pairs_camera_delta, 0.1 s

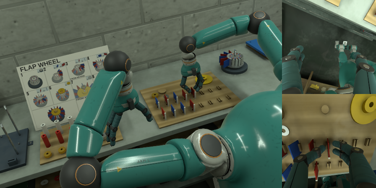R 244 -24 1261, 21 78 59, 94 -33 12, 17, tips 0 -18 145, 12 17 147, -12 17 146. L -34 110 851, 13 81 57, 81 -42 41, 126, tips 0 75 145, 12 -74 147, -12 -74 147. Base. Camera 777, -13 -81 -57

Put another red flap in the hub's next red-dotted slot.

R: position x=+0 y=+1 z=+1 grip=-8 thumb thumb_x=+0 thumb_y=+3 thumb_z=+0 index index_x=+0 index_y=-4 index_z=+0 middle middle_x=+0 middle_y=-3 middle_z=+0 | L: position x=+0 y=+0 z=+0 | base forward=+0 left=+0 turn_left=+0.0
